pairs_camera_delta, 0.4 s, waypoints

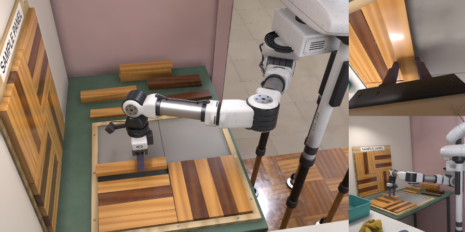R -109 149 1213, 2 83 56, -16 -55 82, 44. Base. Camera 977, 0 -75 -67

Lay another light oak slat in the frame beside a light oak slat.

position x=+5 y=+19 z=+9 rotation rx=+0.0 ry=-0.2 rz=-0.2 grip=-9 | base forward=+0 left=+0 turn_left=+0.0
